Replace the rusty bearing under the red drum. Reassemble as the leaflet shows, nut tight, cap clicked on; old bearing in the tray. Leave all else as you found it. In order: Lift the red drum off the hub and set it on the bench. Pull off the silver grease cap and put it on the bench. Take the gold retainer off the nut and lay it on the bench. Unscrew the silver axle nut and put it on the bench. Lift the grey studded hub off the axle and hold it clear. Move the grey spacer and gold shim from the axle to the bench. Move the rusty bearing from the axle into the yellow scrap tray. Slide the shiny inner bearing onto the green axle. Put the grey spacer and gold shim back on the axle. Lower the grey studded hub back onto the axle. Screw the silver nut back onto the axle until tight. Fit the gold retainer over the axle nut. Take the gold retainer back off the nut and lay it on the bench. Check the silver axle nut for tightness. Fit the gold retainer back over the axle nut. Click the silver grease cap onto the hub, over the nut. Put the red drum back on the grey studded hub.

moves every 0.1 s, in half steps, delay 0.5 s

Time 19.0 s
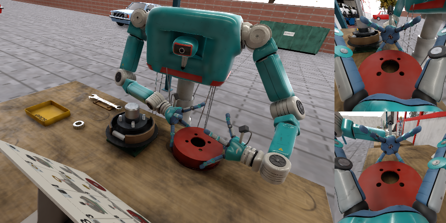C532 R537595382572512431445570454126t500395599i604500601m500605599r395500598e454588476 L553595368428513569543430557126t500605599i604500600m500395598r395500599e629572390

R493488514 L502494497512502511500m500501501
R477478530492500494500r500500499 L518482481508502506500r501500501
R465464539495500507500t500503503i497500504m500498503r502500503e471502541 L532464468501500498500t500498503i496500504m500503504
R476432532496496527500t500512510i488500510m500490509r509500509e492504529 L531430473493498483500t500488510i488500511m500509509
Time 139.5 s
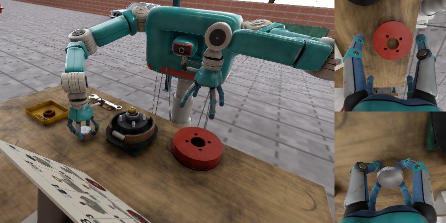C532 R432612383500600499505499400050t500469624i532500624m500532624r468500624e414540452 L540564374500600500478500597126t500573623i572500623m500428623r427500623e610515357

Rt500499500i501500500m500501500r499500500
Rt500498500i502500500m500502500r498500500
Rt500498500i502500500m500502500r498500500
hold
R502494501t500496500i504500500m500504500r496500500
R502484501500494500500t500494500i506500500m500506500r494500500
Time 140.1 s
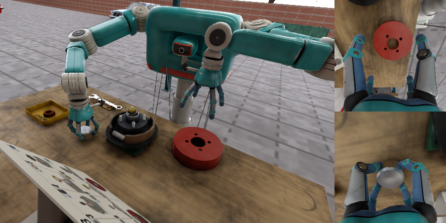C532 R432612384500600500505500400052t500468623i532500623m500533623r467500623e414540452 L540564374500600500478500597126t500573623i572500623m500428623r427500623e610515357

R502468501500488500500
R502446501500478500500
R506426502500470500500
R516422501500466500500
R528428502502464501500t500504500i496500500m500496500r504500500
R541438504502464501500t500511500i489500500m500488500r512500500e499464487
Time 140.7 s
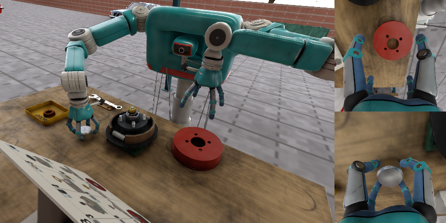C532 R432609384500600500510500400063t500462623i538500623m500538623r462500623e413539452 L540564374500600500478500597126t500573623i572500623m500428623r427500623e610515357

R552446502501464498500t500511500i489500500
R563454504501464498500t500501500i498500500m500497500r502500500
R574460505500464500500t500505499i492500498m500492498r508500498
R581464505500464500500t500500501i499500500m500499500r501500500
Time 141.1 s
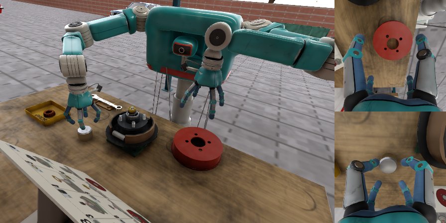C532 R436592384500600500537500407061t500463623i537500623m500537623r463500623e411531452 L540564374500600500478500597126t500573623i572500623m500428623r427500623e610515357

R581464505500464500500t500505499i493500498m500493498r507500498
R581464505500466500500t500501501i500500501m500499501r501500501
R580464504500466500500t500503500i497500500m500497500r503500500
R580464504501464498500t500507498i492500498m500491498r509500498
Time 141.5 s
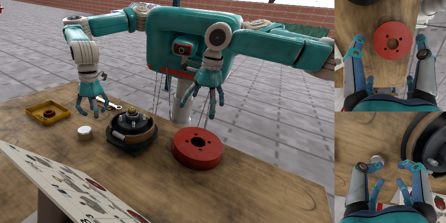C532 R450583385500600500561500420043t500471622i528500622m500528622r472500622e413526448 L540564374500600500478500597126t500573623i572500623m500428623r427500623e610515357

R576470506501466498500t500502500i499500500m500498500r502500500
R560498505500474500500t500498500i502500501m500503501r497500501
R538526505500482500500t500496501
R518534503
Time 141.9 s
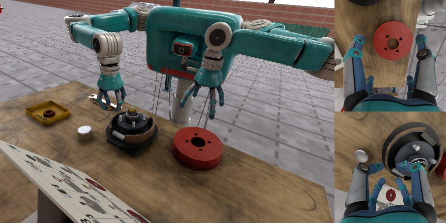C532 R468576385500600500579500439037t500474623i525500622m500525622r475500622e419523441 L540564374500600500478500597126t500573623i572500623m500428623r427500623e610515357

R506526502t500503501i498500501m500497501r503500501
R502514501t500511500i490500500m500490500r510500500
R501504503t500503499i495500499m500494498r505500498
Rt500502500i498500500m500497500r503500500
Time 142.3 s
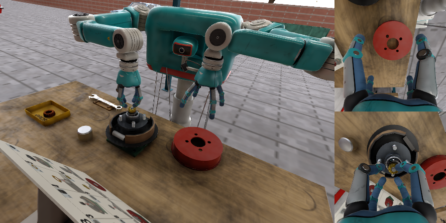C532 R479576386500600500588500453036t500474623i525500622m500524623r476500623e425524435 L540564374500600500478500597126t500573623i572500623m500428623r427500623e610515357

Rt500502500i499500500m500498500r501500500
Rt500507498i492500497m500492497r508500497
Rt500511496i486500494m500486494r514500494
R500494500t500508496i489500495m500488494r511500495
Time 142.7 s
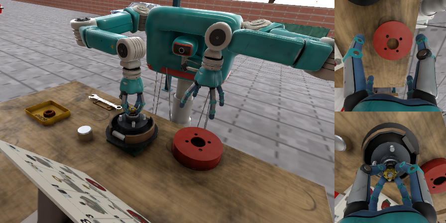C532 R479580386500600500589500454026t500480623i520500623m500519623r480500623e426526435 L540564374500600500478500597126t500573623i572500623m500428623r427500623e610515357

R500482500500496500500m500489495
R498466503500494500500e492474502
R479462517500488500500
R455472530500482500500
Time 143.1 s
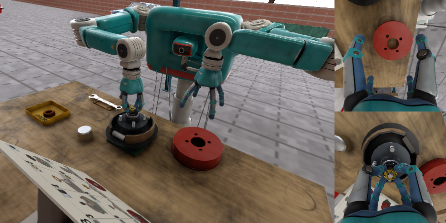C532 R479580386500600500589500454023t500482623i518500622m500518623r482500622e426526435 L540564374500600500478500597126t500573623i572500623m500428623r427500623e610515357

R434498542500482500500
R424524550500482500500
R419538553500482500500
R419540553500484500500
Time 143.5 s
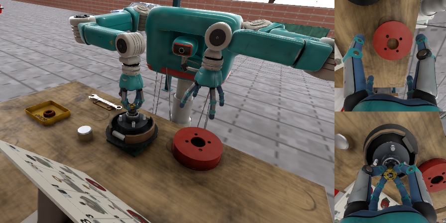C532 R476575388500600500592500460023t500482623i518500622m500518623r482500622e424522436 L540564374500600500478500597126t500573623i572500623m500428623r427500623e610515357

R421538555500484500500
R422540553500484500500
R428550547502484501500
R437562542502486501500
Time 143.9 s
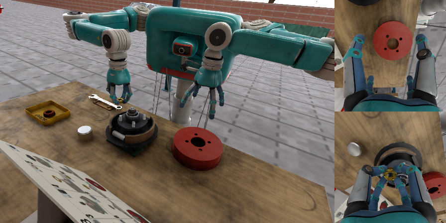C532 R462579397500600500596500471023t500482623i518500622m500518623r482500622e411523449 L540564374500600500478500597126t500573623i572500623m500428623r427500623e610515357

R459580528500492500500
R480592515500496500500
R494586505
R499572502
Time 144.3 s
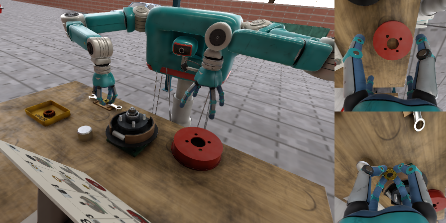C532 R445589408500600500599500483023t500482623i518500622m500518623r482500622e402526465 L540564374500600500478500597126t500573623i572500623m500428623r427500623e610515357

R502550501
R502528501t500506498i492500497m500491497r508500497
R502512501t500502499i497500499m500497499r503500499
R502504501t500499500i501500500m500501500r499500500
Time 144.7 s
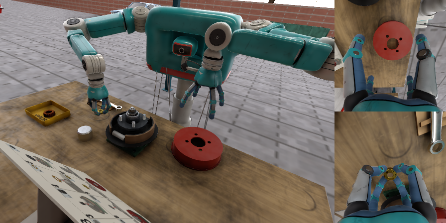C532 R439608411500600501599500487023t500482623i518500622m500518623r482500622e402534470 L540564374500600500478500597126t500573623i572500623m500428623r427500623e610515357

Rt500498500i502500500m500502500r498500500
Rt500497500i503500500m500504500r497500500
Rt500496500i504500500m500505500r496500500
Rt500494500i506500500m500508500r493500500
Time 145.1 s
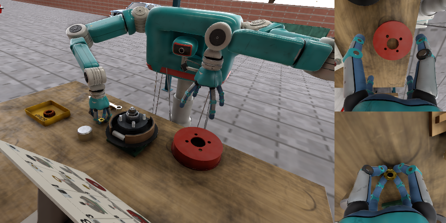C532 R439616411500600501599500487023t500481623i519500623m500518623r482500623e403539470 L540564374500600500478500597126t500573623i572500623m500428623r427500623e610515357

Rt500493501i507500501m500508501r492500501
R499496502t500494501i507500501m500507501r493500501
R499484502500498500500t500495501m500506501r494500501
R502464501500496500500m500504501
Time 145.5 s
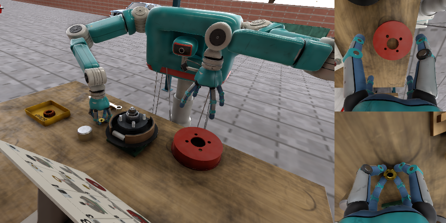C532 R439616411500600500599500487028t500479622i521500622m500520622r480500622e403539470 L540564374500600500478500597126t500573623i572500623m500428623r427500623e610515357

R504434498500492500500t500502499i497500499m500498499r502500499e488460499
R507412497500488500500t500509498i488500497m500488497r511500497e488448496
R518404491500486500500t500503499i496500499m500496499r503500499e492452490
R533408481500486500500t500508497i489500496m500489496r511500496e503458471
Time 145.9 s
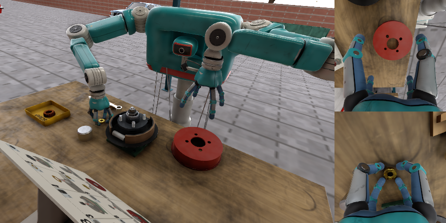C532 R439614411500600501599500488044t500471623i529500623m500529623r472500623e403538470 L540564374500600500478500597126t500573623i572500623m500428623r427500623e610515357

R551420469500484500500t500499501i500500501m500501501r499500501
R563432461500484500500t500505499i492500498m500492498r508500498
R572444455500486500500t500497502i505500503m500505503r495500503
R576454453500488500500
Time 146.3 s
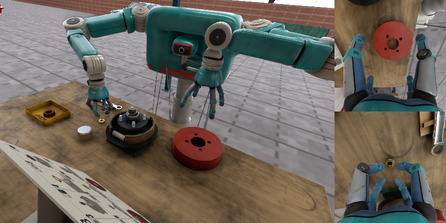C532 R441596410500600500600500497033t500476622i522500622m500522621r477500621e401529469 L540564374500600500478500597126t500573623i572500623m500428623r427500623e610515357

R580460451500488500500
R580460451500486500500
R580458451500486500500
R575464455498488499500i501500500
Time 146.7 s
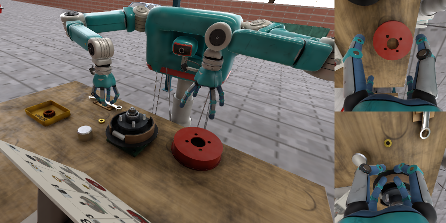C532 R453584402500600500600500507026t500479622i518500621m500518621r481500621e406523457 L540564374500600500478500597126t500573623i572500623m500428623r427500623e610515357

R559494468498490499500
R537524482500494500500
R516534491
R504526498t500504500i495500500m500496500r504500500
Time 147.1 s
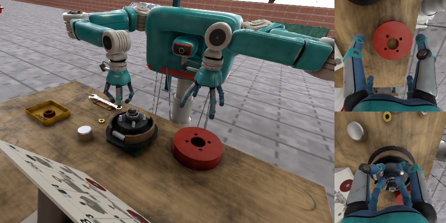C532 R472574390500600500598500518035t500476623i523500623m500524623r476500623e418521441 L540564374500600500478500597126t500573623i572500623m500428623r427500623e610515357

R502514501t500512500i488500500m500488500r512500500
R501504503t500506500i494500500m500494500r506500500
R501500503t500508497i487500495m500487495r512500495
Rt500511494i483500491m500483491r517500491
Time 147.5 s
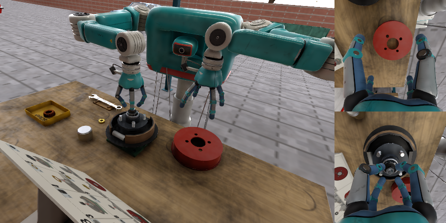C532 R479578386500600501598500522035t500476623i524500623m500524623r476500623e426523435 L540564374500600500478500597126t500573623i572500623m500428623r427500623e610515357

Rt500508496i487500493m500488494r511500494
Rm500488494r511500495
Rt500508496i487500493m500487493r512500494
Rt500509495i486500493m500485492r513500493
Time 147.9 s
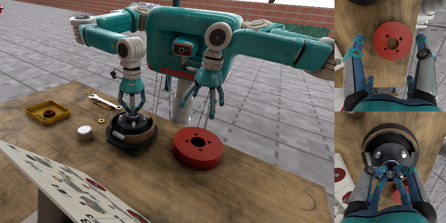C532 R479580386500600501598500522018t500484623i517500623m500516623r484500622e426524435 L540564374500600500478500597126t500573623i572500623m500428623r427500623e610515357

Rt500510495i485500492m500484492r514500493
Rt500511495i484500492m500483491r516500492
Rt500511494i483500491m500482490r517500491
R500496500500502500500t500512493i482500490m500481489r518500490
Rt500513493i480500489m500480488r519500489
Rt500514492i479500488m500479487r520500488
R500496500500502500500i478500487m500478486r521500487
R500496500500504500500t500515491i477500485m500477485r522500486
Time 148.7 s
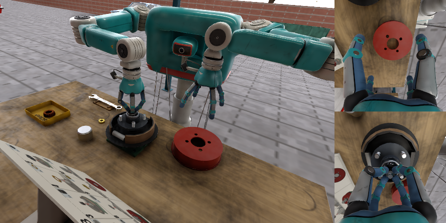C532 R479581386500600500598500522015t500486622i514500622m500514622r486500622e426524435 L540564374500600500478500597126t500573623i572500623m500428623r427500623e610515357

R500496500498506499500t500516490i476500484m500476484r523500485
R500496500497510501500t500517490i475500484m500475483r524500484
R500496500499516502500t500517489i474500482m500474482r525500483
R502496501500524500500t500518489i473500482m500473481r526500482
R500496500500532500500t500518488i472500480m500472480r527500481e501496498
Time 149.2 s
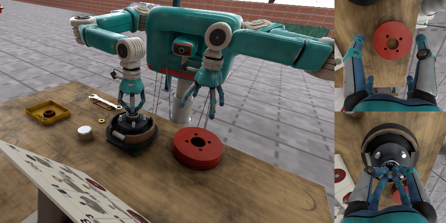C532 R479581386500600501598500520014t500486622i514500622m500514622r486500622e426524435 L540564374500600500478500597126t500573623i572500623m500428623r427500623e610515357

R500496500500538500500t500519487i471500479m500472479r528500480
R502496501500540500500t500519487i470500478m500471478r529500478
R502496501500532500500t500519487i469500476m500469476r530500477
R504496501500522500500i468500475m500466473r530500476
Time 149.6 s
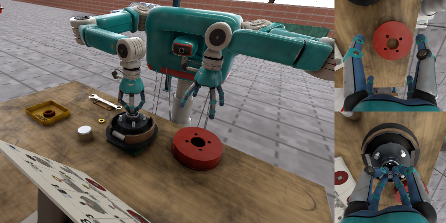C532 R479581386500600500599500511014t500487622i514500622m500514622r486500621e426525435 L540564374500600500478500597126t500573623i572500623m500428623r427500623e610515357

R507496500500518500500
R507496500498516499500i467501474m500464473r531501475
R507496500498514499500
R507498497498514499500
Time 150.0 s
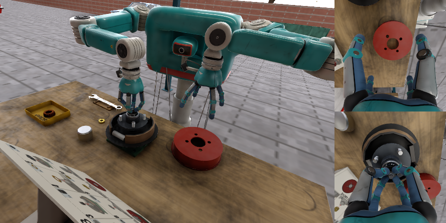C532 R478581386500600500599500485013t500490620i514500622m500516622r487500621e425525435 L540564374500600500478500597126t500573623i572500623m500428623r427500623e610515357

R508498498500516500500
R502498501500498500500
Rt500514490i467500473m500463471r530500477
hold
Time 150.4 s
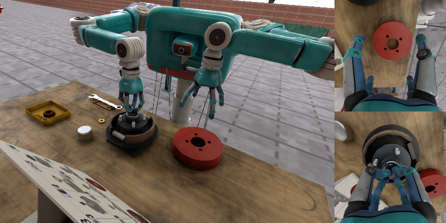C532 R478580387500600500596500474010t500494617i513500622m500517623r487500621e425525435 L540564374500600500478500597126t500573623i572500623m500428623r427500623e610515357

hold
hold
Rt500510493i474500482m500469480r524500484
Rt500504498i490500495m500488495r509500496
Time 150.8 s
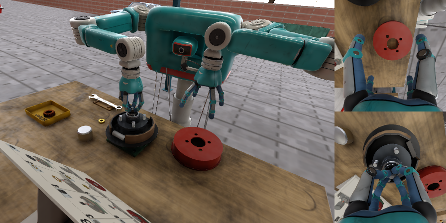C532 R478580387499600500596501472010t500494617i513500622m500518623r488500621e425525436 L540564374500600500478500597126t500573623i572500623m500428623r427500623e610515357

Rt500499500i501500500m500501500r499500500
Rt500498500i502500500m500502500r498500500
Rt500496500i502500499m500503499r497500499
Rt500495500i503500499m500503499r497500499
R502498501t500485504i510500500m500507500r489500501
Rt500481505i511500500m500505500r490500502
Rt500485505i508500501
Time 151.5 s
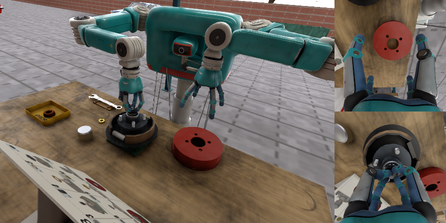C532 R478580386499600500596501471014t500493617i516500623m500520624r486500621e425525436 L540564374500600500478500597126t500573623i572500623m500428623r427500623e610515357

Rt500494503i503500501
Rr498500501
R501496503t500501500
R502494501
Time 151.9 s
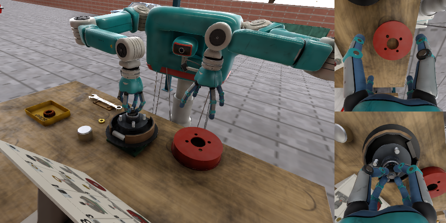C532 R478580386500600500596500471032t500480621i523500622m500525623r478500622e425525435 L540564374500600500478500597126t500573623i572500623m500428623r427500623e610515357

hold
hold
R501496503
hold
R499494502
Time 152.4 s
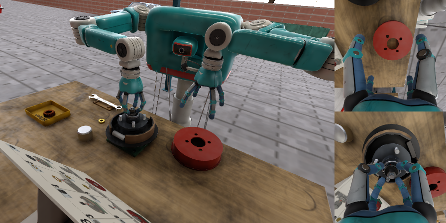C532 R478580386500600500596500471039t500474623i527500623m500526623r474500623e425525435 L540564374500600500478500597126t500573623i572500623m500428623r427500623e610515357

R498484503500506500500
R490474508500514500500
R463486525500524500500
R436508543500532500500
R418526555500536500500
R405542563503538502500m500487498
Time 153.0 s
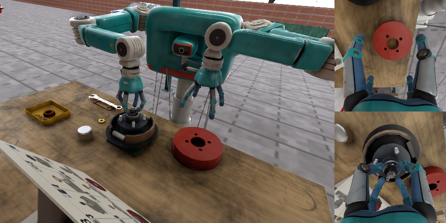C532 R478579387500600500595501470039t500474623i526500623m500526623r474500623e425524436 L540564374500600500478500597126t500573623i572500623m500428623r427500623e610515357

R393556567507540505500m500468497
R387562565507540507500m500444498
R390578565509538508500m500423499
R426570546504532505500m500479496
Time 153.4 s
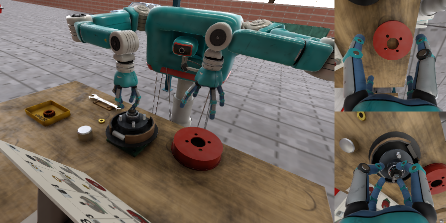C532 R469577393502600498587497451066t500474623i526500623m500553625r474500623e415524445 L541564374499600500478500597126t500573623i572500623m500428623r427500623e610515357

R452578537502524504500m500502501
R467588526502514501500m500511504
R481576514502508501500e505530511
R494550505
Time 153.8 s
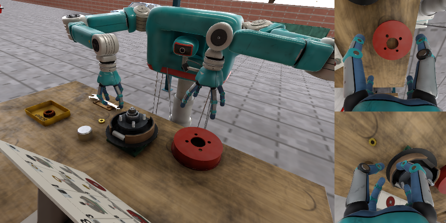C532 R449587405502600499573498431043t500474623i526500623m500530624r474500623e403529464 L540564374500600500478500597126t500573623i572500623m500428623r427500623e610515357

R502522501499500502500
R501506503
hold
hold
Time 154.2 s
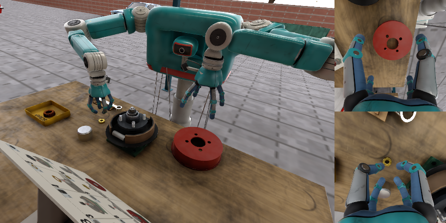C532 R439605412501600501561500421036t500474623i526500623m500523622r474500623e402536471 L540563374500600500478500597126t500573623i572500623m500428623r427500623e610515357

hold
hold
R500508500
R499518497
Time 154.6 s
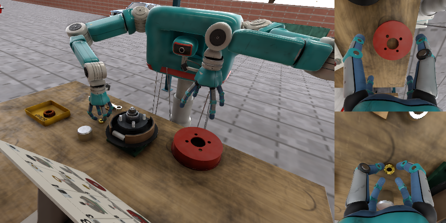C532 R439610412500600500561500421038t500474623i526500623m500526623r474500623e403537471 L540564374500600500478500597126t500573623i572500623m500428623r427500623e610515357

R499524497
R500522500t500504500i495500500m500496500r504500500
R502514504t500509500i491500500m500491500r509500500
Rt500504499i494500498m500494498r506500498
R500500500t500508497i488500495m500488495r512500495
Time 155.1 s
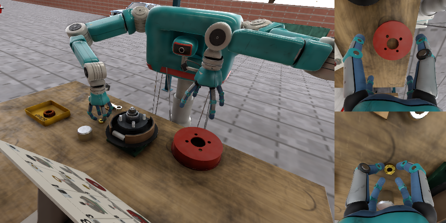C532 R439612411500600500561500421038t500474623i526500623m500526623r474500623e403538471 L540564374500600500478500597126t500573623i572500623m500428623r427500623e610515357

Rt500511495i483500492m500483492r517500492
R500498500m500485494
Rr514500494
R502494501r514500494
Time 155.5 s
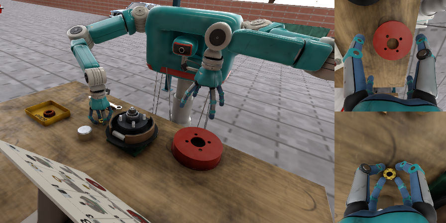C532 R439616411500600500561500421026t500480623i520500623m500520623r480500623e404540471 L540564374500600500478500597126t500573623i572500623m500428623r427500623e610515357

R502480501
R500458500
R503428499
R511406495
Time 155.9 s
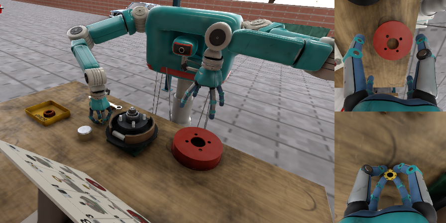C532 R439616411500600500561500421022t500482622i518500622m500518622r482500622e404540470 L540564374500600500478500597126t500573623i572500623m500428623r427500623e610515357

R526398484
R543404474
R561420465
R574434456
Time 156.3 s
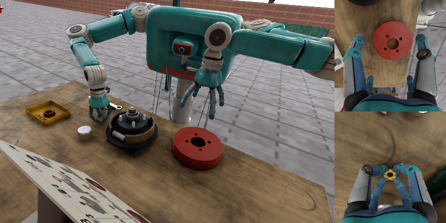C532 R439610411500600500561500421022t500482622i518500622m500518622r482500622e402536471 L540564374500600500478500597126t500573623i572500623m500428623r427500623e610515357

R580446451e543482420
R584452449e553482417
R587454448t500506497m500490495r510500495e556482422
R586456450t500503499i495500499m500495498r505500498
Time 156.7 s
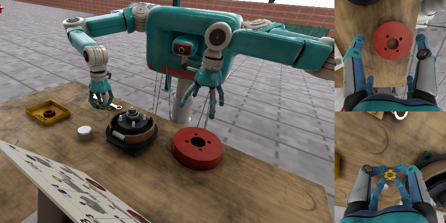C532 R446590407500600500561500421022t500482622i518500622m500518622r482500622e404528463 L540564374500600500478500597126t500573623i572500623m500428623r427500623e610515357

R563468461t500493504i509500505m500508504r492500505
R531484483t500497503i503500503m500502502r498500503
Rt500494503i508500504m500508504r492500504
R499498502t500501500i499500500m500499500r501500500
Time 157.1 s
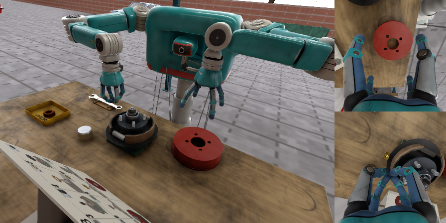C532 R463579396500600501561500421004t500490618i507500617m500508618r493500617e414524446 L540564374500600500478500597126t500573623i572500623m500428623r427500623e610515357

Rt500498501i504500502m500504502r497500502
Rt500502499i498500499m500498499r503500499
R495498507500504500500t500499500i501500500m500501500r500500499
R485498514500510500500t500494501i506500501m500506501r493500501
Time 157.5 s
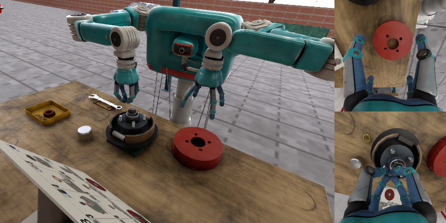C532 R474573389500600501561501421012t500486621i511500620m500511620r489500621e421523438 L540564374500600500478500597126t500573623i572500623m500428623r427500623e610515357

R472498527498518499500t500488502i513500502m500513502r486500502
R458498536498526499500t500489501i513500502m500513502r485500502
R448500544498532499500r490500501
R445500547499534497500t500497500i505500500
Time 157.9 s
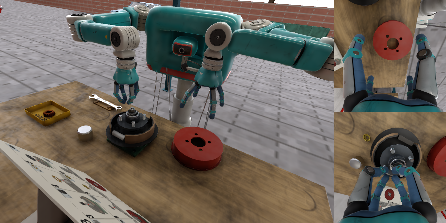C532 R474574389500600500561500420014t500486622i513500621m500513621r488500621e421523439 L540564374500600500478500597126t500573623i572500623m500428623r427500623e610515357

R445502547499534497500
R445504544499534497500
R450526541498530499500
R459554535500526500500
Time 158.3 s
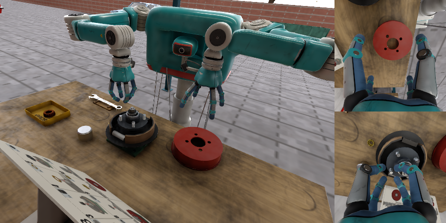C532 R467574395501600499547499412036t500475623i524500623m500524623r476500623e413524447 L540564374500600500478500597126t500573623i572500623m500428623r427500623e610515357

R474578523501518498500
R490590510
R499596504
R502592501
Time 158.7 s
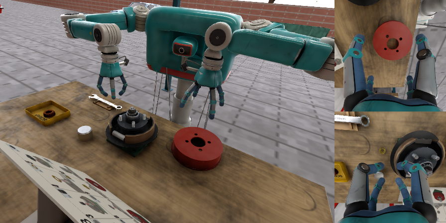C532 R455575404502600498524497403041t500473623i527500623m500527623r473500623e404525461 L540564374500600500478500597126t500573623i572500623m500428623r427500623e610515357

R502574501
R502550501
R502526501499500502500
hold
